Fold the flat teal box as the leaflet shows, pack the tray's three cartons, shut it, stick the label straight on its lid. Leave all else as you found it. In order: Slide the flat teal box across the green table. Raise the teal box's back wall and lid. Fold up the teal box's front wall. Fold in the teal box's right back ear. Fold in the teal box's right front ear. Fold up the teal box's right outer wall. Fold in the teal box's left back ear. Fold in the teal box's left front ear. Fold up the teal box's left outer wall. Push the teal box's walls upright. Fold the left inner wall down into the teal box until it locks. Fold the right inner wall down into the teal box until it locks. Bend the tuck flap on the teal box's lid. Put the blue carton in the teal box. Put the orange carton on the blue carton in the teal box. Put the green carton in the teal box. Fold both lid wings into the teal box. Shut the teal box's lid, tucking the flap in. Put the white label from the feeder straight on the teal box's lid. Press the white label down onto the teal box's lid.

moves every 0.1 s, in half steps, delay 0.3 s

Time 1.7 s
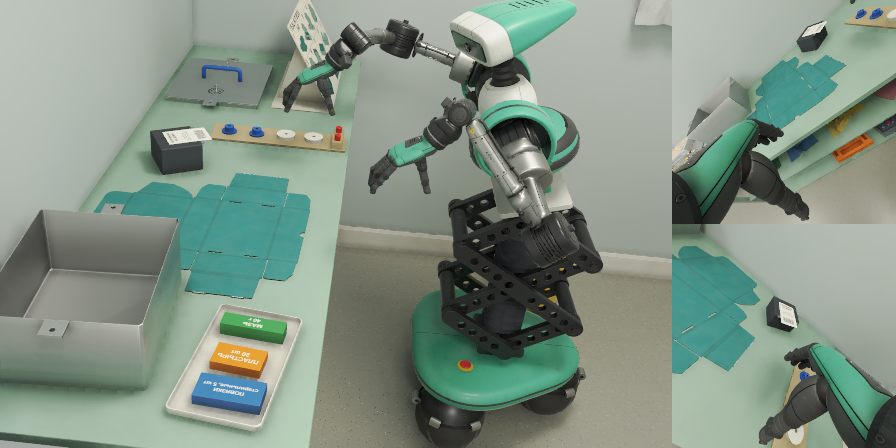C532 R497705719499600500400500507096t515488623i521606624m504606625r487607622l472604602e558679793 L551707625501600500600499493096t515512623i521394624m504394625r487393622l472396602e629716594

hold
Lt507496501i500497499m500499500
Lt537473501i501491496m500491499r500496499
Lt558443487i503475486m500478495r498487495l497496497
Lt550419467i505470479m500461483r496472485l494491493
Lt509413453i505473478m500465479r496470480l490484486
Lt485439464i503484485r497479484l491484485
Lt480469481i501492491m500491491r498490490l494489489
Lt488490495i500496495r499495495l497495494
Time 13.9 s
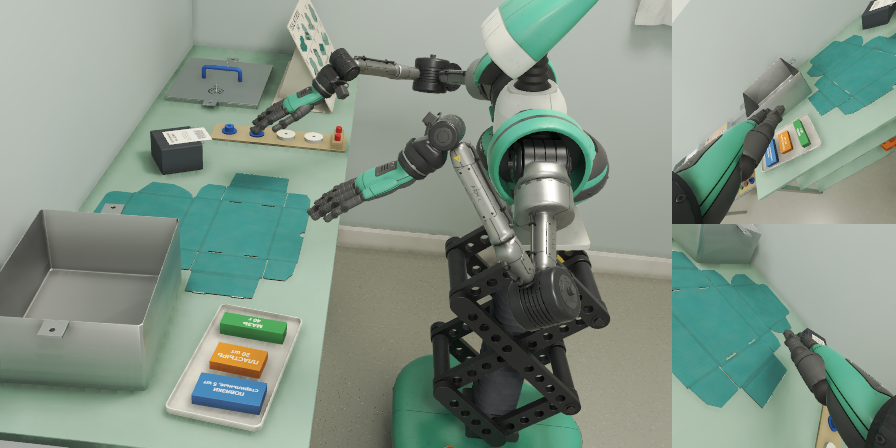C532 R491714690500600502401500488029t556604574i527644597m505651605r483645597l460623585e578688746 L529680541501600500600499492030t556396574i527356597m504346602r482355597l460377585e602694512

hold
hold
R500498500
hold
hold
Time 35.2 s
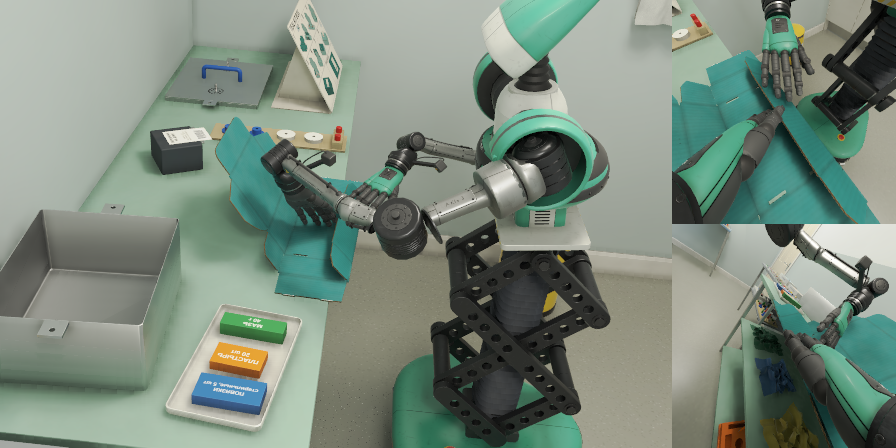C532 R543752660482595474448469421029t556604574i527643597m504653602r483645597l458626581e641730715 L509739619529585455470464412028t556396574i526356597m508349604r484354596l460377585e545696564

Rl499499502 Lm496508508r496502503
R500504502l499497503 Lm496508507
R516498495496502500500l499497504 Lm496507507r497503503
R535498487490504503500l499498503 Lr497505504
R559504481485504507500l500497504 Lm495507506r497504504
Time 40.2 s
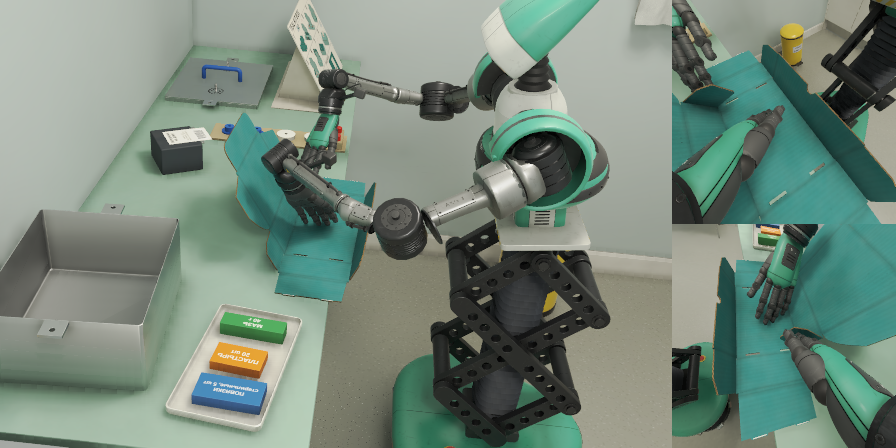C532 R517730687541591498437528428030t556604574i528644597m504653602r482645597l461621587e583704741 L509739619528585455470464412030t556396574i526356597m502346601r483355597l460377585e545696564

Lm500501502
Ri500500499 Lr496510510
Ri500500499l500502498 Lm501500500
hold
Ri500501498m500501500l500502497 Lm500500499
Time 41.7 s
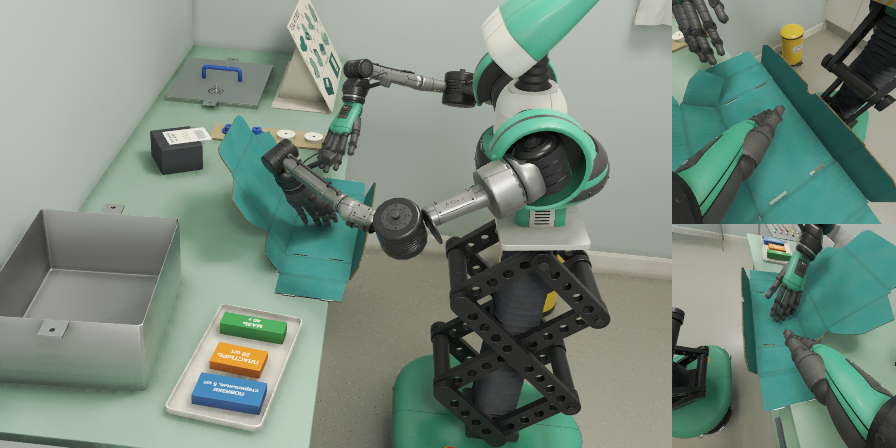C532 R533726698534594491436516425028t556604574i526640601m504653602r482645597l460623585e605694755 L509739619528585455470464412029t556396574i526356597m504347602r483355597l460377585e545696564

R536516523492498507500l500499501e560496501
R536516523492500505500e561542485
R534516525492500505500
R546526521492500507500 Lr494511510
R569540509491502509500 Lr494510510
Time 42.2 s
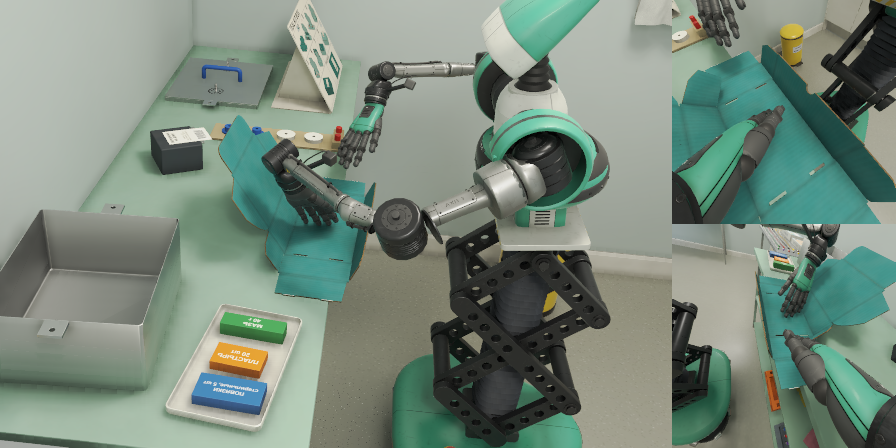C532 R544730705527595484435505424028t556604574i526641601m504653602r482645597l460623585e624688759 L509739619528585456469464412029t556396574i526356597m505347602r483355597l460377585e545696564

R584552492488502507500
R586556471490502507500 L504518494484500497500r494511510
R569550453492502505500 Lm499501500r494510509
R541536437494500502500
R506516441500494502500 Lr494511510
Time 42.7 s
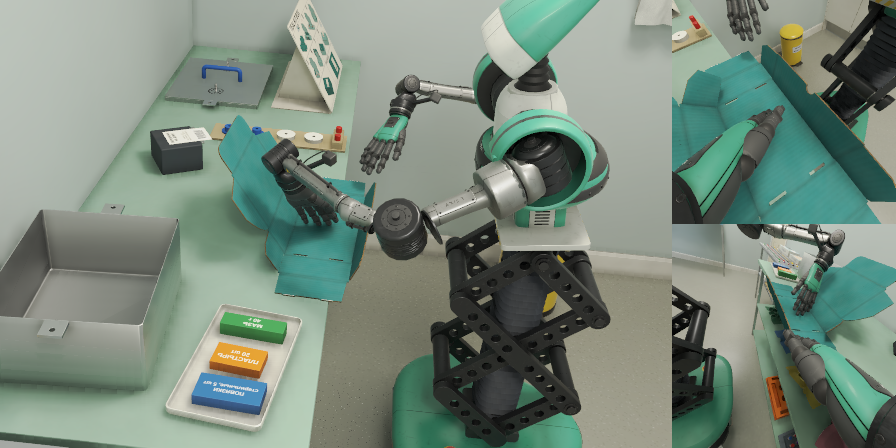C532 R562741705519595475434493425028t556604574i526641600m504653602r482645597l460623585e649703743 L509739619528585455469464412029t556396574i526356597m505347602r483355597l460377585e545696564

R467498462510484503500 Lm499500500
R435488491521470506500 Lm500499500
R417482514529458512500 Lr494512511
R416480524529454514500 Lm500501501
R427480520527458514500e385444547
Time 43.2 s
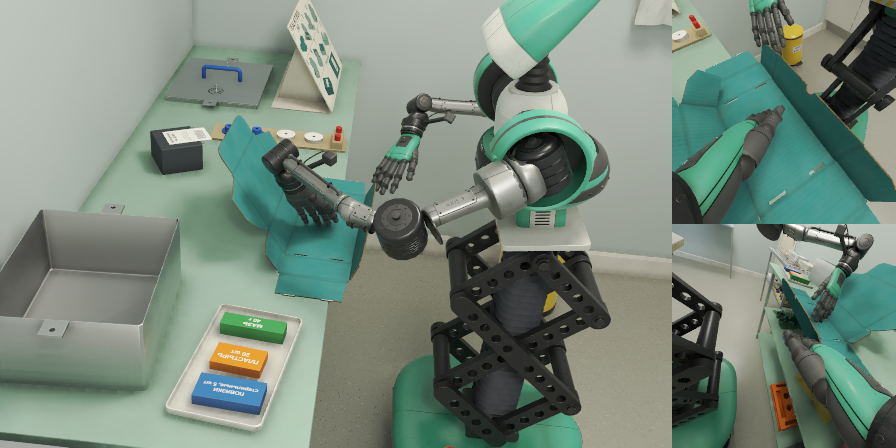C532 R561744694518597482444495418028t556604574i526641600m504654602r482645598l460623585e643704746 L509739619528585455469464412029t556396574i526356597m504347601r482355597l460377585e545696564

R435480515525460514500r499501499e405466523
R436480505523460514500 Lm499501502
R436480497523458514500 Lm499500501
R435476485525452514500r499501499 Lm500501501
R436474479527450516500
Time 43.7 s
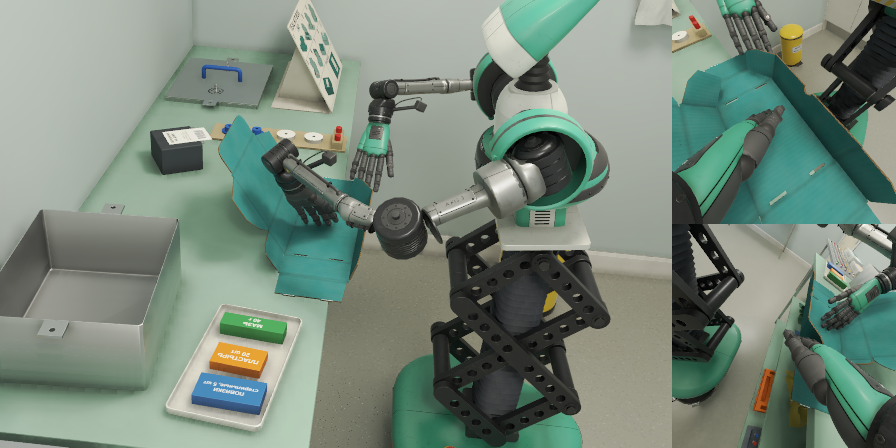C532 R542739699507599513479514403028t556604574i526641600m504653602r483644598l460623585e614695756 L509739619528585455469464412029t556396574i526356597m504347602r482355597l460377585e545696564

R440472471526448520500r499502498 Lm499500500
R445474466524446520500
R457478465519452519500 Lm499500501
R468486470513462513500r499502498 Lr494512511
R480492479507478508500r499502497 Lm500500499
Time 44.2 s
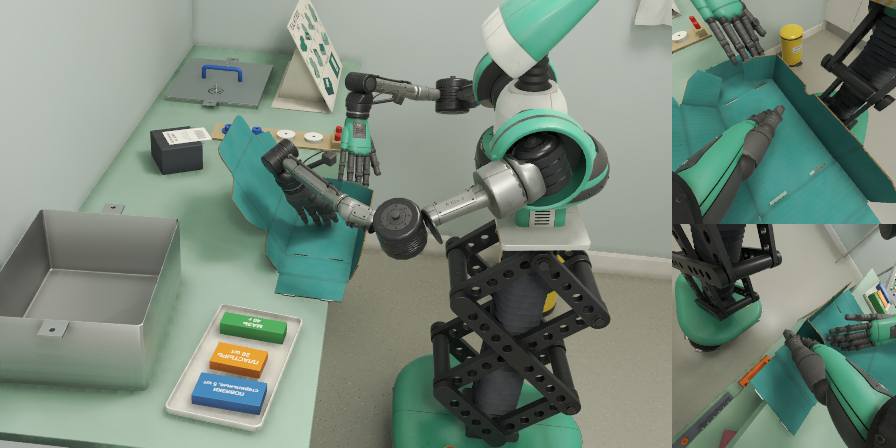C532 R526732694481593533520537409028t556604574i526641600m504654602r483645597l460623585e590702746 L509739619528585456469464412029t556396574i526356597m504347602r483355597l460377585e545696564

R491496491502492504500 Lm500503503
R496500498500498502500r499500499 Lm500504504
Lm500499498
L504518494m499498497
Rr500502498 Lm499497496r493511510
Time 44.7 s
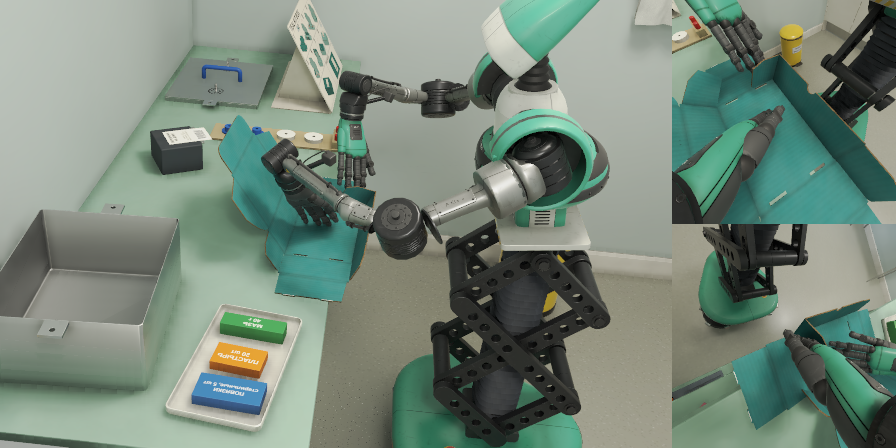C532 R521730690468588535534545417028t556604574i526641600m505653602r482644598l460623585e584703742 L509739619528585456469464412028t556396574i526356597m505349605r483356598l460377585e545696564

R500500500500502500500r500502497 Lm499498496
R502494506500508496500m499501499r500502498 Lm499498495
R505488512500514494500
R509480519497524490500r500501498e503478518
R514474525497532486500m500499500e508468525 Lm500499499
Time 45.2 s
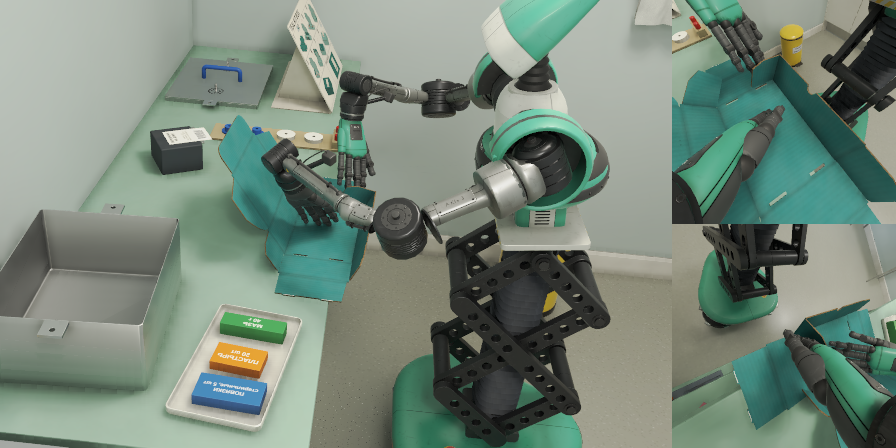C532 R521730690470589535532544416028t556604574i526641600m505653602r482645598l460623585e584702742 L509739619528585456469464412029t556396574i526356597m504347603r482355598l460377585e545696564

R516470527495536486500 Lm501500501
R520470527495536486500r501500500 Lm501500502
R528482528493536486500r500500501
R534492527489536491500m500501500
R544506531486536495500r500499501 Lm500501501
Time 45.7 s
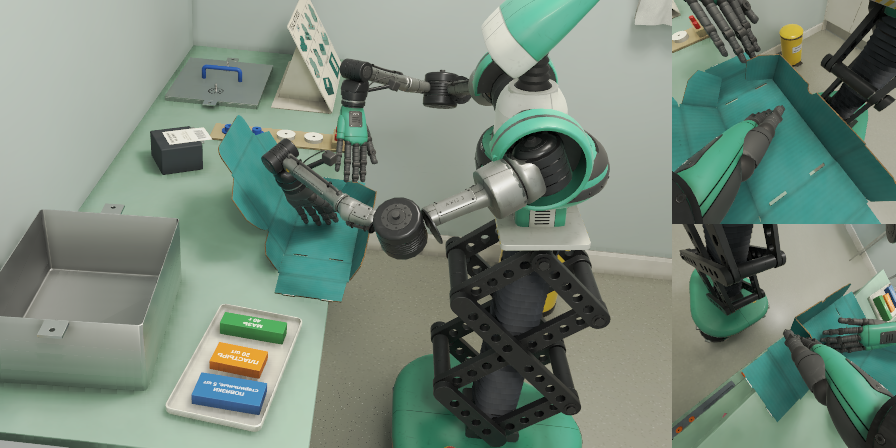C532 R526723696490592538512539409028t556604574i526641600m504653602r482646596l460623585e586697747 L509739619528585455469464412030t556396574i526356597m504346601r482355597l460377585e545696564

R554516530484534497500e594468545
R548518524486526499500e587464537
R535516517488520499500
R527514514490516499500
R527514512492516499500e554436520
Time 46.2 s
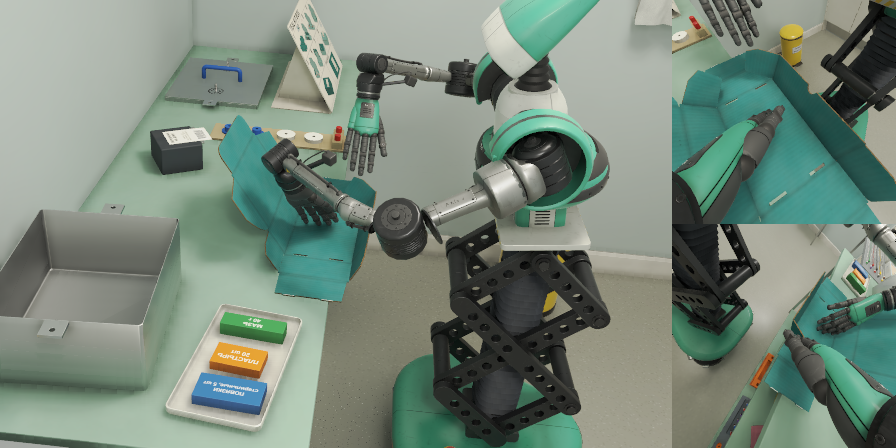C532 R539724703504596527486527405029t556604574i526641600m504654602r482645598l460623585e606690757 L509739619528585456469464412029t556396574i526356597m505347602r482355597l460377585e545696564

R525514508492514501500e547456510
R525512508492512501500e546496500
R523512508492512499500e545546489
R523512510492514499500e548570478
R523512510492514501500
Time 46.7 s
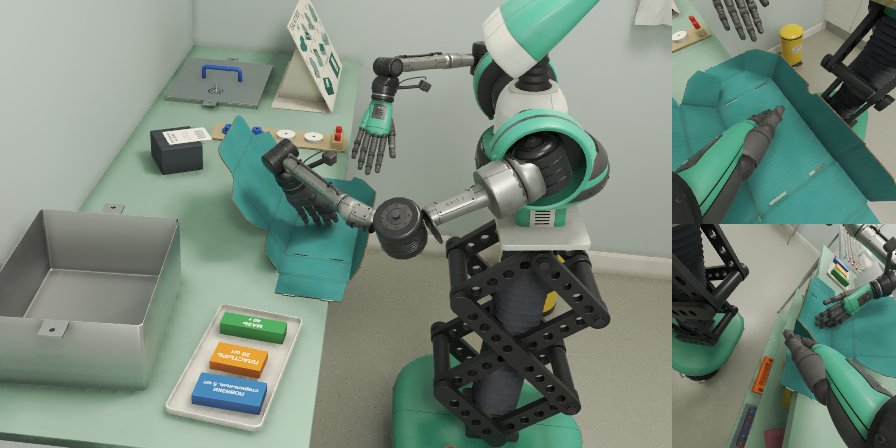C532 R546728706506598518472519406029t556604574i526641600m504654602r482645598l460623585e619679761 L509739619528585455469464412029t556396574i526356597m505347602r482355597l460377585e545696564

R531522510490518501500
R539532509486526501500
R544546503484532501500
R542556495484536503500
R533568485484536505500
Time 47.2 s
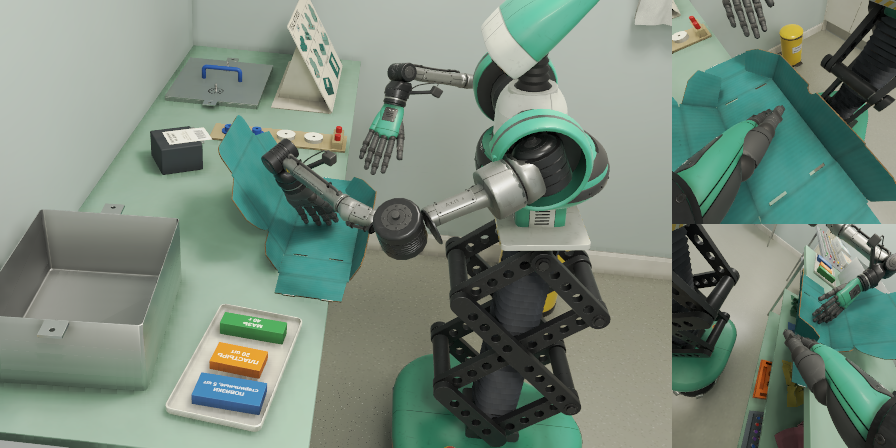C532 R555733708507600507457509410029t556604574i526641600m504654602r482645598l460623585e636698752 L509739619528585456469464412029t556396574i526356597m505347602r482355597l460377585e545696564

R524578476485534507500 Lr494512511
R518584469485532509500
R516584467485532509500
R501568466487530509500
R477544464490522507500
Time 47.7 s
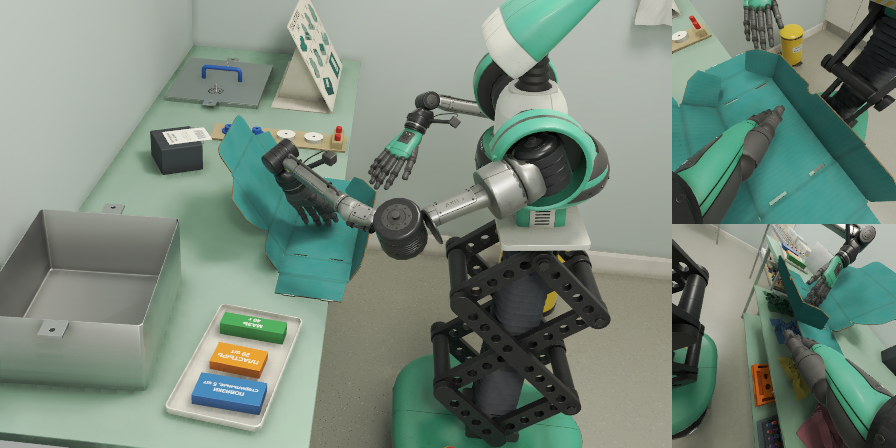C532 R563751703501599490431494428029t556604574i526641600m504654602r483645598l460623585e660708731 L509739619528585456469464412029t556396574i526356597m505347602r482355597l460377585e545696564

R459520467496514504500
R452504472498508502500
R459486483498502504500
R472468500500494506500
R475456512501486508500
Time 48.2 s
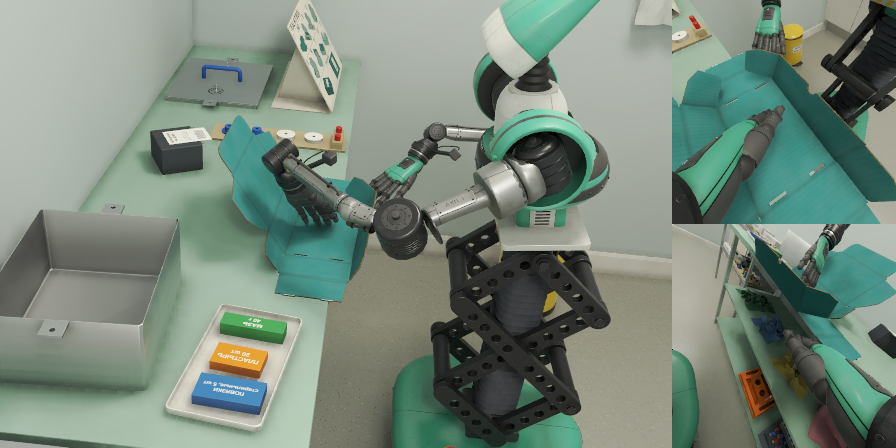C532 R557762693494598483420485442029t556604574i526641600m504654602r483645598l460623585e661715721 L509739619528585455469464412029t556396574i526356597m505347602r482355597l460377585e545696564

R467454515498478506500r499501499
R457460513496472506500m499500500
R451468512494466504500
R446472506494462504500m500501498
R444474502494462502500i499505493
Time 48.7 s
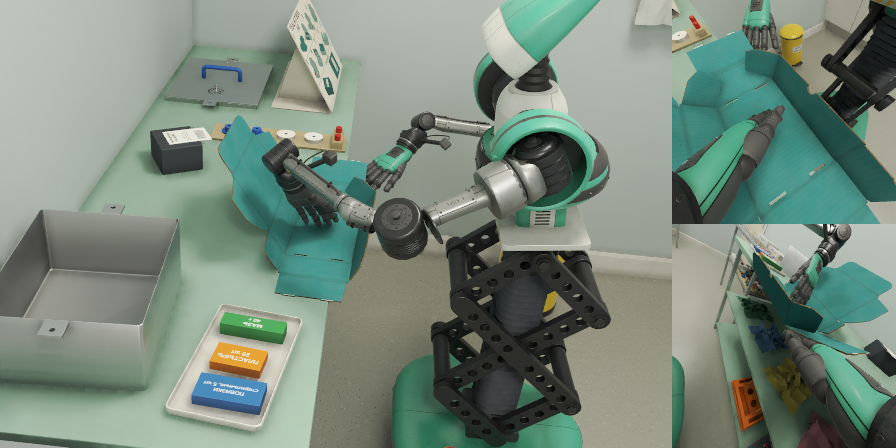C532 R549752695491598482430481431027t556604574i527640601m504652603r482645597l460623585e651716730 L509739619528585455469464412029t556396574i526356597m505347602r482355597l460377585e545696564

R441476494496462502500i500505493m500501498
R439478489498462500500i500505492m500503497e393504520
R440478480504464500500i501505492m500503497
R442478472510468497500i501504495m500505495
R449480466518474495500i500501499m500505494
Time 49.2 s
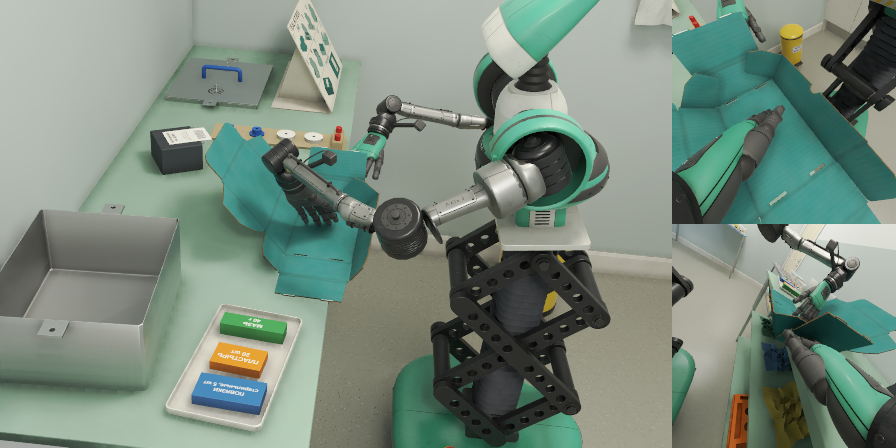C532 R535745695497597476458477412026t556604574i526641600m504649606r482645597l460623585e625717741 L509739619528585455469464412029t556396574i526356597m505347602r482355597l460377585e545696564

R457482461524480494500m499506493
R469488462526486496500i500501499m497507492
R479494465522494496500m496509490 Lr494511511
R490498475514498497500i500501498m495508491
Rm494508490
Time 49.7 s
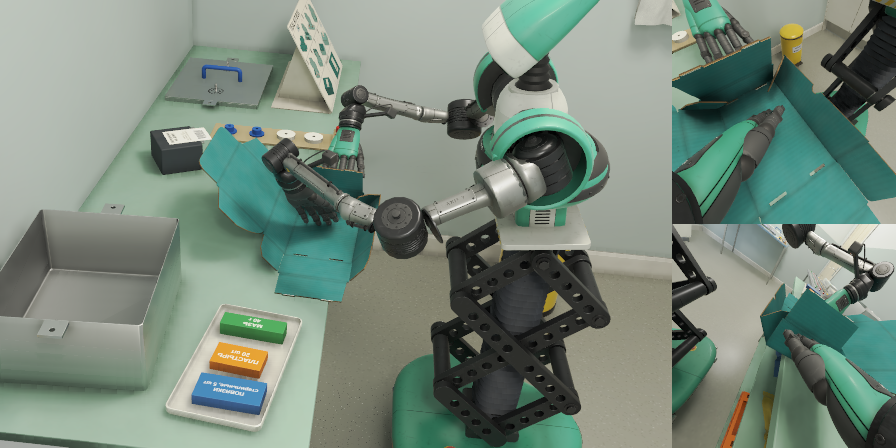C532 R524741688505600492479493402027t556604574i526643598m508649606r482645597l460623585e600715740 L509739619528585455469464412029t556396574i526356597m505347602r482356598l460377585e545696564

R497506490504500500500m494508490 Lr494507507
Ri500500499 Lr494506505
Ri500500499 Lr494508506
Lr494507506
R500504496i500501499m498502496 Lr494506504
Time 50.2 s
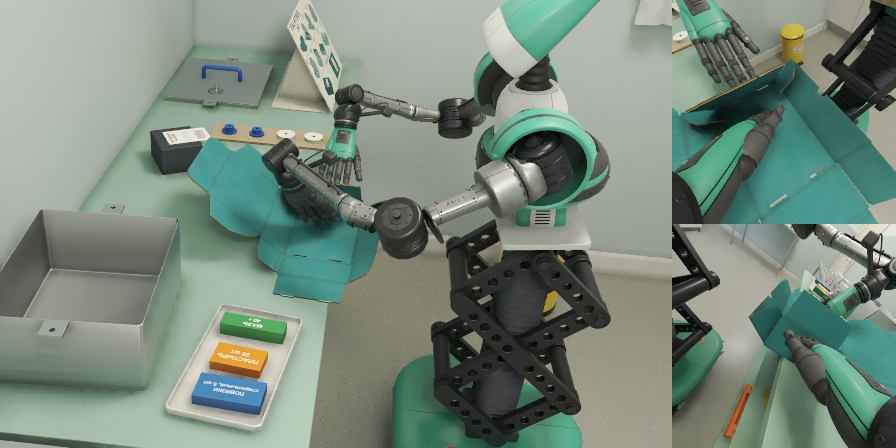C532 R523740686505600497481498402030t556604574i526641600m503656599r482645597l460623585e597714739 L509738619528585456470464412029t556396574i526356597m505347602r483358601l460377585e545696564

R504504506496504500500i501504495m498501497 Lr493505503
R511506517488508501500m499501498 Lr493505502
R521510539480512506500 Lr493505502
R529516560477514508500m501500501 Lr493506503
R530528574483512509500m502499502
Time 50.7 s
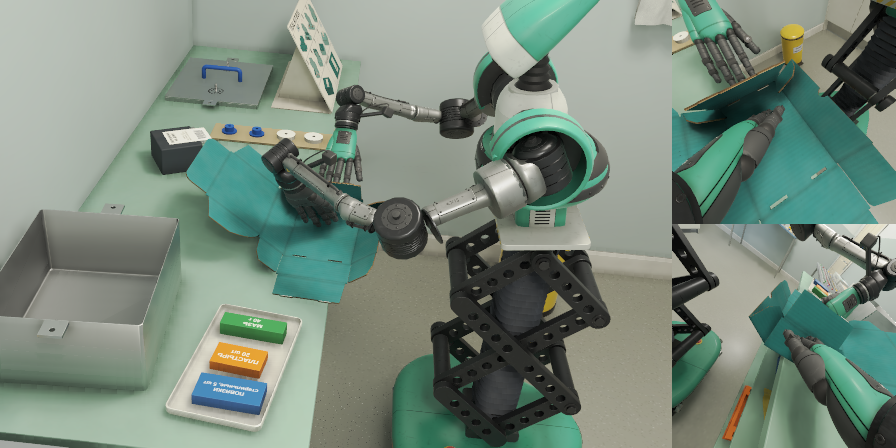C532 R524740687505600492479494403030t556604574i526641601m502657596r482645597l460623585e600715740 L509738619528585456470464412029t556396574i526356597m505347602r483357601l460377585e545696564

R524534582495510510500m502498503 L504516498r493508506
R519522593503506508500m502497504 L506508500r493508507
R516502601506502502500m501497504 L508494503e489484509
R514484605510500497500 L508462505e480458502
R512468599512500495500 L506434502490500499500e477436490
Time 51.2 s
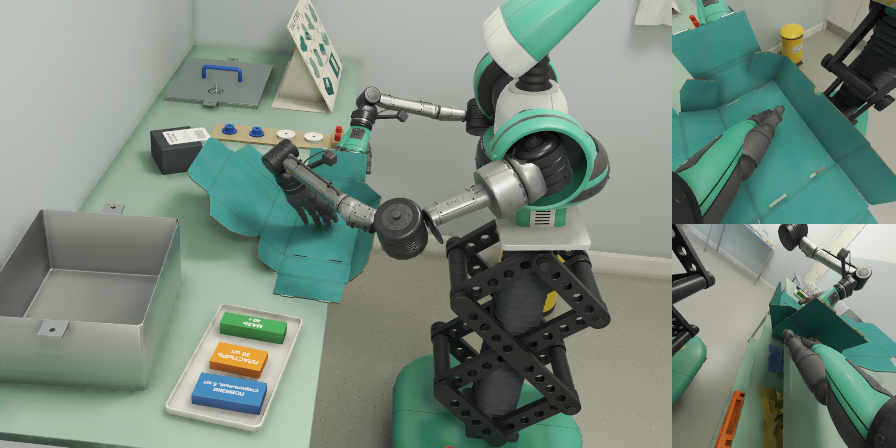C532 R531746706494598481471480407030t556604574i527641601m503656599r482645597l460623585e619713745 L509738619529585455470463412029t556396574i526356597m505347602r481357597l460377585e545696564

R503432566514496497500 L503420484498496502500r503499500e487436467
R496404530514492495500 L501434458506492506500r506495497e506460443
R490388507514492495500 L496470424515486511500r506494496e531490409
R486388495514492495500 L494506400521480516500
R482402471516490497500 L494526388525478518500r501497497
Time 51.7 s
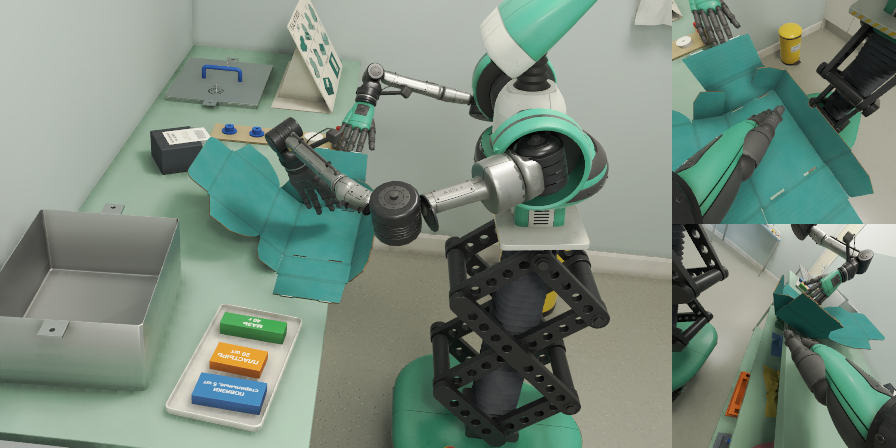C532 R533733726497599490473489404029t556604574i527641601m504654602r482645597l460623585e619703752 L511724616528584454472461412029t556396574i526356597m505347602r479361602l460377585e542684557

R476418446518492497500 L494528388525478518500
R472448418518492497500 L492530392525480518500
R468472402516494497500 L492530394525480518500
R468482392516494497500 L490532396525480518500
R468482390516494497500 L490532398523478518500
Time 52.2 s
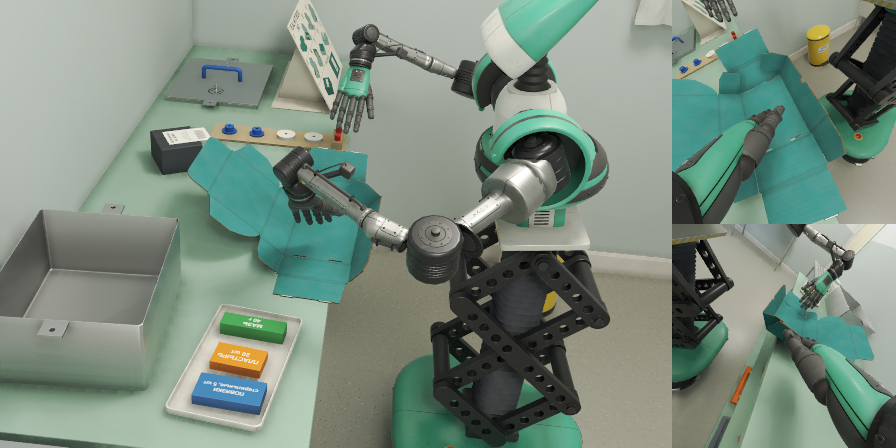C532 R528710717501600505480505402029t556604574i527641601m504654602r482645597l460623585e603692756 L509729590520596478494479402029t556396574i526356597m505347602r482356598l460377585e561686528

R468484390518494499500e402504447 L490532400523478518500
R470492392518494499500e408490447 L487534405525480518500
R474512398518494499500e424484452 L474540418525480516500
R479534405518496499500e438486453 L455546439523482514500
R484556417518496499500e452502451 L432548481517488507500
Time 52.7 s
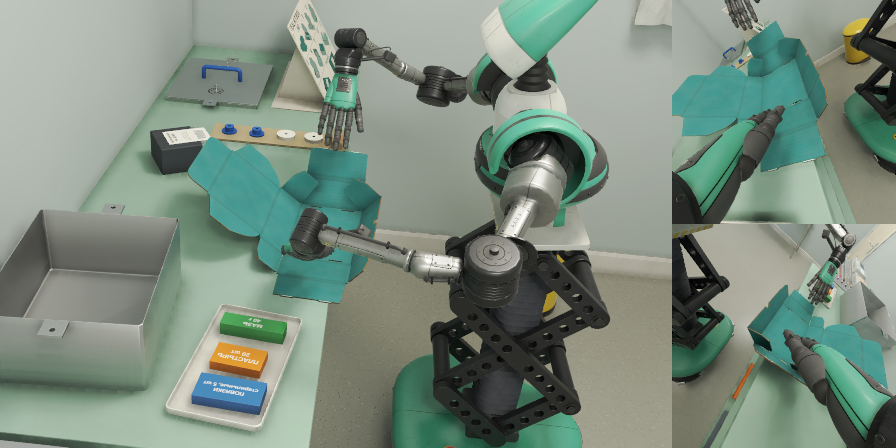C532 R519706689504598521486522403029t556604574i527641601m504654602r482645597l460623585e577694743 L505737564505600504515503401029t556396574i526356597m505347602r482355597l460377585e581682513

R490568425518496499500e460516449 L415548519512496499500
R491576431518496499500 L407546541510500497500
R491574433516498499500 L409542545508500497500
R493572440514498499500 L427534540506500498500
R498570452510498499500 L448524530504502498500
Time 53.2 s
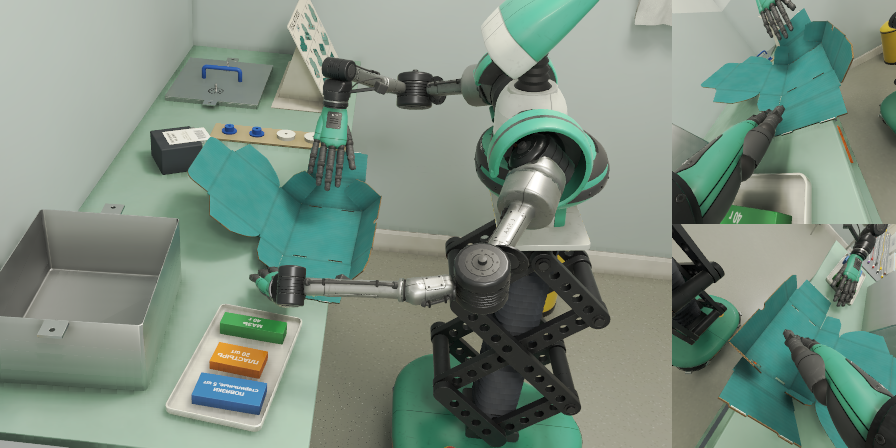C532 R515720667505592539490539409029t556604574i527641601m504654602r482645597l460623585e564695729 L487749561499598521524520405029t556396574i526356597m505347602r482355597l460377585e571693523

R500564478506498500500 L473512516
R502556500 L490502507500500500500
R503542510 L500498502
R503526510
R503522508m500498502
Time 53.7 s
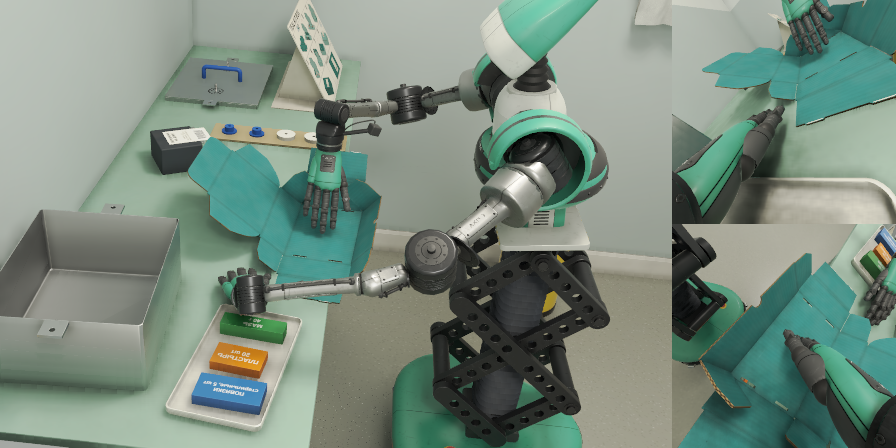C532 R514737658505588547491548412029t556604574i527641600m504654601r482645597l460623585e561700721 L475755567501597524524523406029t556396574i526356597m505347602r482355597l460377585e557696538

Rm501496504
R502514502m501495506
Rm500496505
hold
Rm500495506
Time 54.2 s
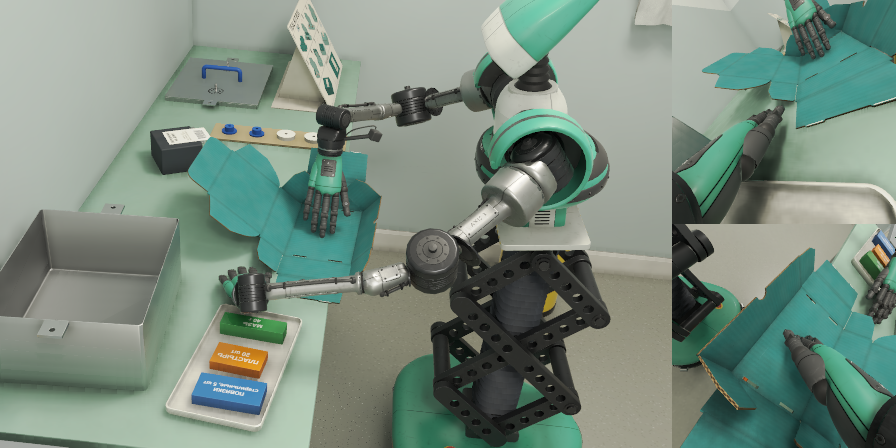C532 R514739659504590543491543410030t556604574i527641600m505657597r482645597l460623585e564701723 L475755567501597524524523406029t556396574i526356597m505347602r482355597l460377585e557696538

L498500506500502500500
L498502520500506500500
Rm500495507 L499500538500510500500
Rm500494507 L502494550498514498500
Rm500493508 L513480543496512494500
Rm500492509 L530462520493506490500e514484469
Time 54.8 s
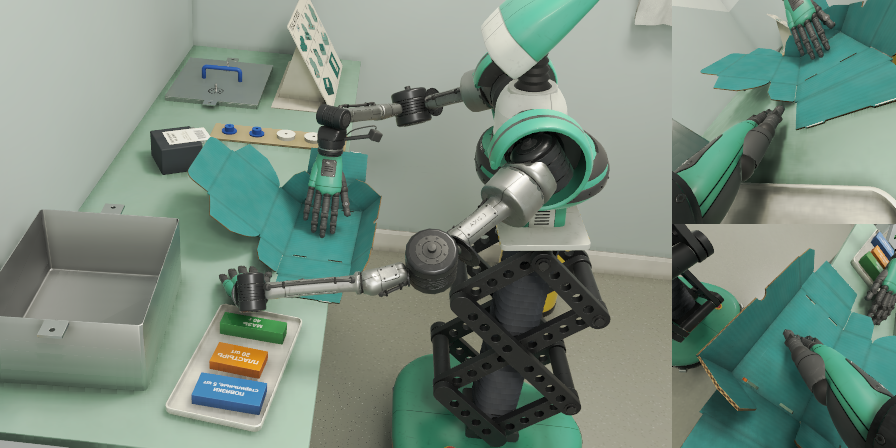C532 R514739659504590543490543410030t556604574i527641600m504656598r482645597l460623585e564701723 L475755570502597524521523405029t556396574i526356597m505347602r482355597l460377585e556697539

L542448503489498485500i500502502
Rm500492510 L548442504483492481500
Rm500491510 L549448514478488480500
Rm501492509 L544452521478484480500i501499498
Rm501493507 L536458527478482478500i502498497
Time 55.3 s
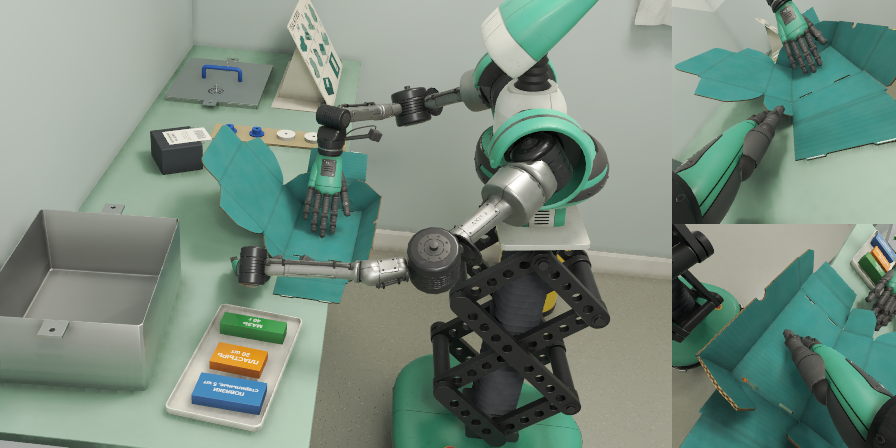C532 R514739659503591542491542410029t556604574i527641600m504655600r482645597l460623585e564701723 L483746576511598517518514403028t556396574i526358599m505347602r482355597l460377585e560692532

Rm501493508 L530462532478482478500i502497496
Rm501492509 L527464536478482478500
Rm500490510 L523466540478482480500i502496496
Rm500492509 L515472541483484483500i502497496
Rm500491509 L511482535487486487500
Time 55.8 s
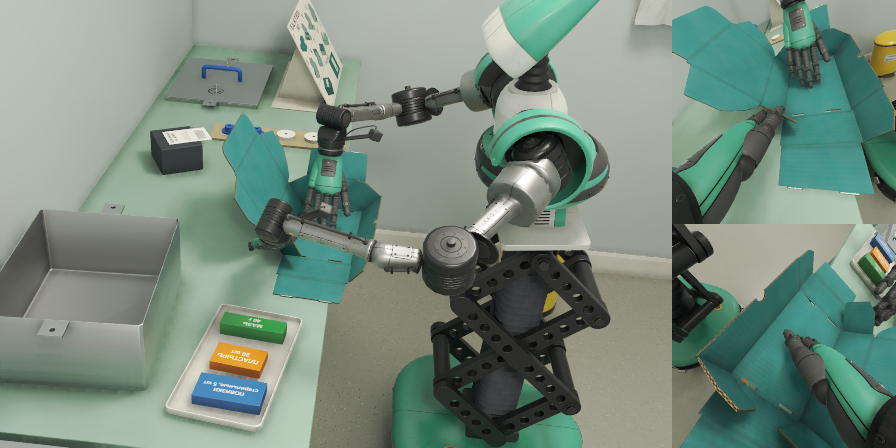C532 R514739659503591542490542410029t556604574i527641600m504655600r482645597l460623585e564701723 L494735582528596499533489406028t556396574i526358599m505347602r482355597l460377585e562687527

Rm501490510 L506490524493490490500i502498497
Li500500501
L500500506500500498500i499501502m504498498
Rm501490510
Lm505497497
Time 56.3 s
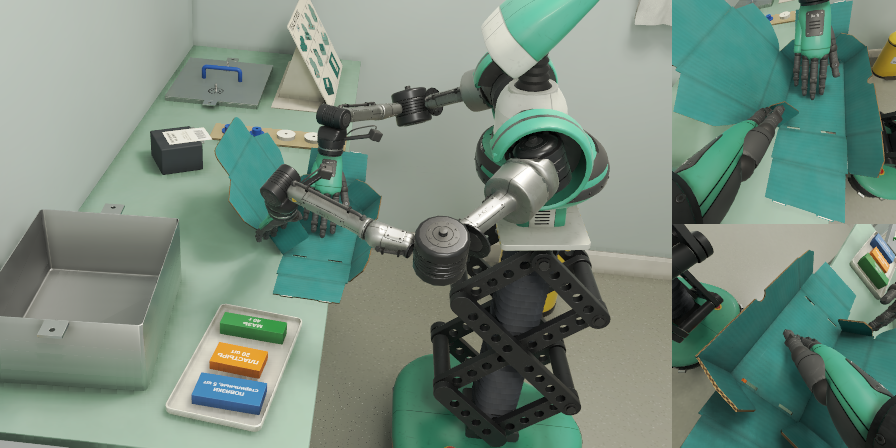C532 R514739659503591542491542410029t556604574i527641600m504654601r482645597l460623585e564701723 L498729590540591491543473414029t556396574i528355594m502348604r482355597l460377585e558685530

Rm501489511 L498502502
Lm505497496
Lm504497496
hold
hold
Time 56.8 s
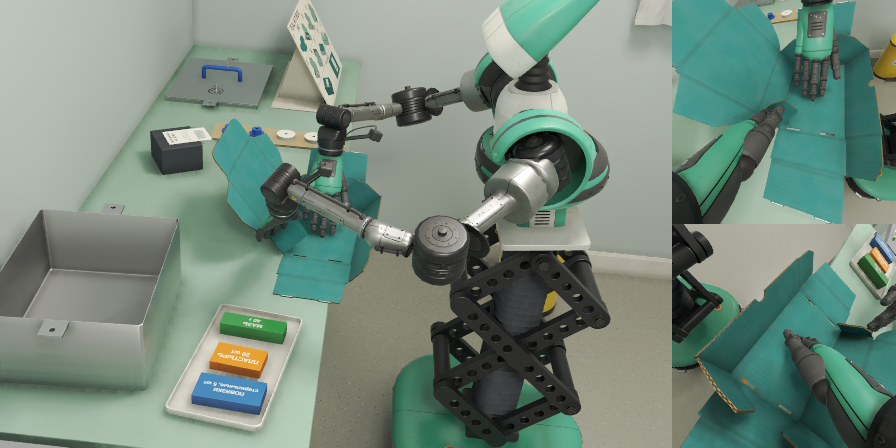C532 R514739658503591542490542410029t556604574i527641600m504654601r482645597l460623585e564701723 L498729590541591491543472414029t556396574i527356597m504347603r482355597l460377585e558685530

Rm501489512 Lm501498498
hold
Rm501488512
Lm500499498
L500500500
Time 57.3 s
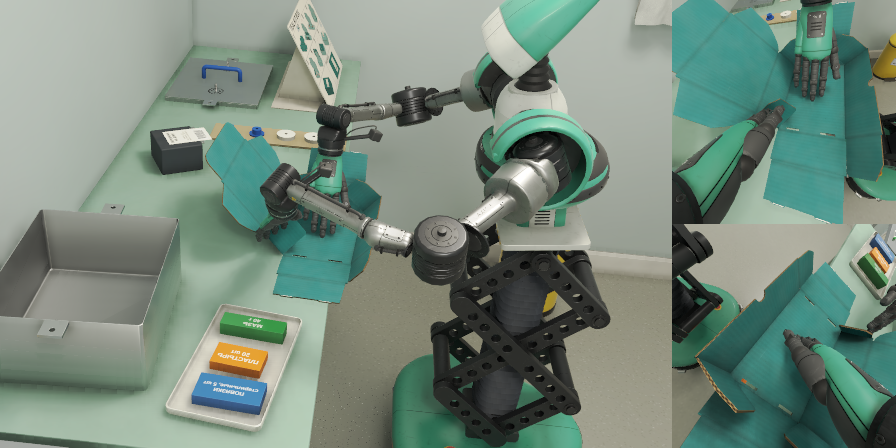C532 R514739659503591542490542410029t556604574i527641600m504654601r482645597l460623585e564701723 L498729590541591491543473414030t556396574i527356597m506346601r482355597l460377585e558685530

L515496491502502500500
L532488477504502502500m500499499
L555480458506502504500e558478441
L572476442510502505500
L579490428515502507500m499502502
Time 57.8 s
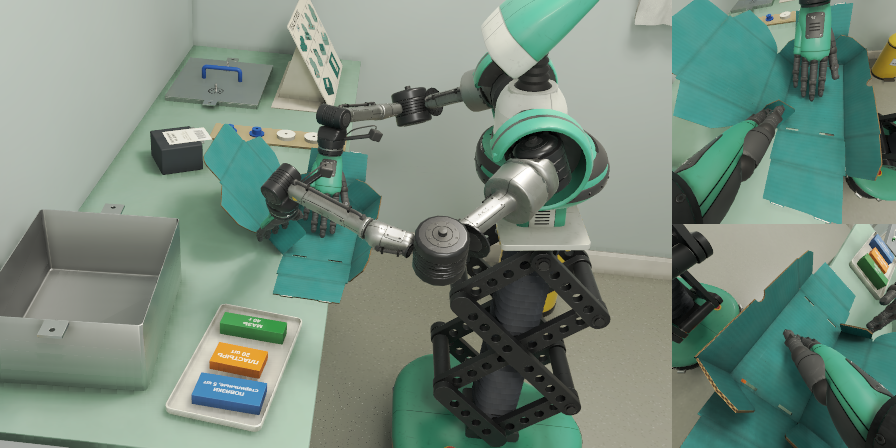C532 R514739658503591542491542410029t556604574i527641600m505654601r482645597l460623585e564701723 L501728589540591492542474413030t556396574i527356597m505345600r482355597l460377585e561684527

Rm501488512 L578510418517500509500
Rm501488512 L574526412519500509500
L570534412521500510500
L575544430521500510500
L583554452517500507500
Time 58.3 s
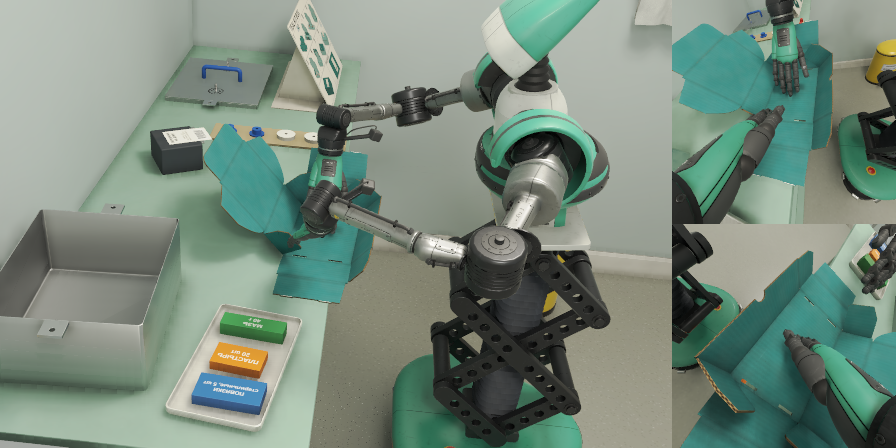C532 R514739658503591542490542410029t556604574i527641600m504654602r482645597l460623585e564701723 L519727572533594502543487410029t556396574i527356596m504347601r482355597l460377585e588674509

Ri500500499 L587562481514498505500
Rm501487512 L587564505510498503500
L580558526508498501500
Ri500501499 L565546541506500502500
Ri500504495 L530522552500506504500
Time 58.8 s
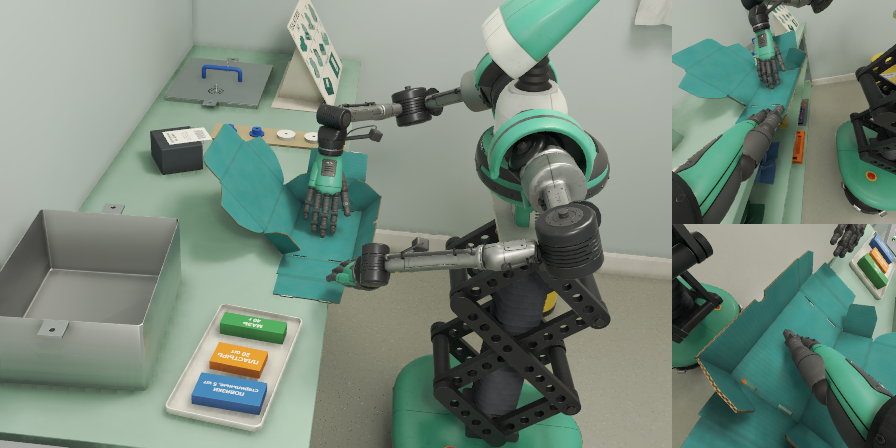C532 R514739658503591542490542410028t556604574i526640601m504654601r482645597l460623585e564701723 L541740561526595518544506410029t556396574i527356596m504347602r482355597l460377585e606657506

Rm501487513 L490496553492514507500
L446474532483530513500
L418462506475542518500
Ri501503496 L410460497472550522500
L414462503472552524500
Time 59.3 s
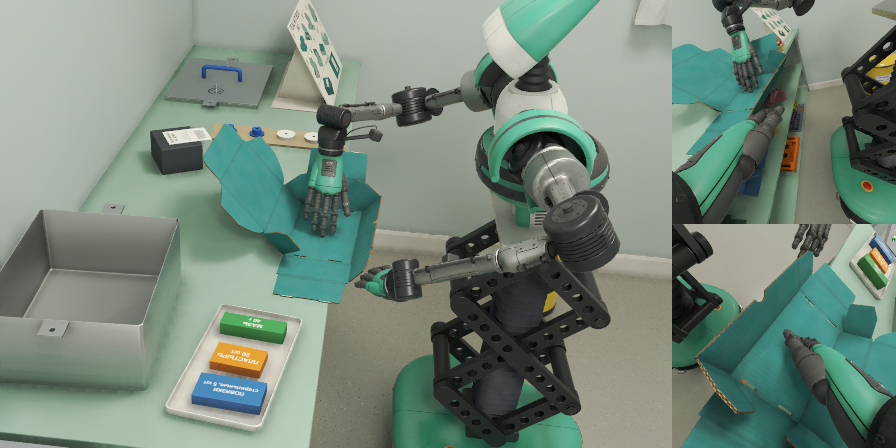C532 R514739658503591542490542410028t556604574i526640601m504654602r482645597l460623585e564701723 L547745572522597513533505406029t556396574i527356596m504347602r482356598l460377585e604660506

L421464516474554524500
L428464526474554524500e418550530
L436466535474554524500e420538534
L445468540476556526500r499498498
Ri500503496 L453472546478558526500
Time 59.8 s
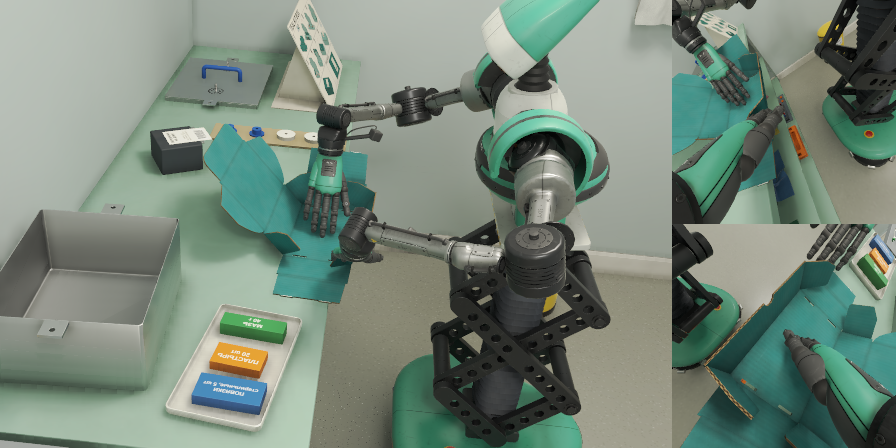C532 R514739658503591542490542410028t556604574i527640601m504653602r482645597l460623585e564701723 L527737572502599485492486401029t556396574i527356596m504347602r483357599l460377585e586676510

Rm502487512 L462474549482556525500r499498498
L471480546486546521500m500500501r499498498
L481488538491534517500m500500501
L490494521497520508500m500499499
L497498508r501501501
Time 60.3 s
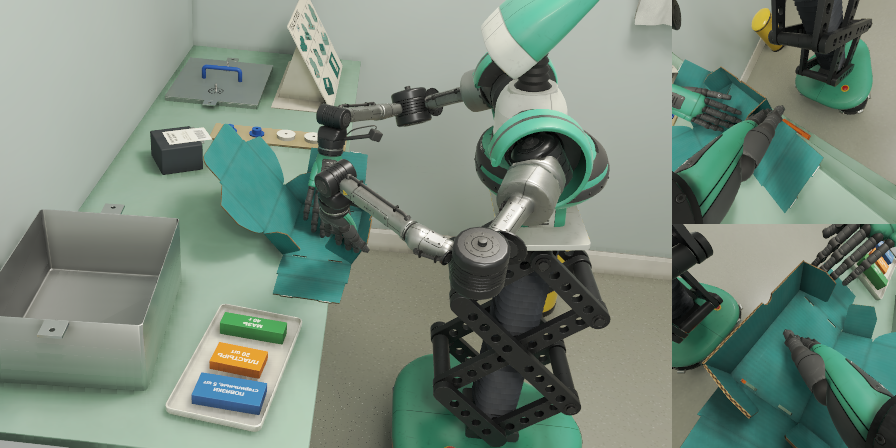C532 R514739658503591542491542410028t556604574i526640601m504653602r482645597l460623585e564701723 L513729582469591473453461421029t556396574i527356596m505347602r482355597l460377585e569683520

Lm499499498
L500502500500500500500m499498498
Rm501488512 Lm499498497
Lm499498497
hold
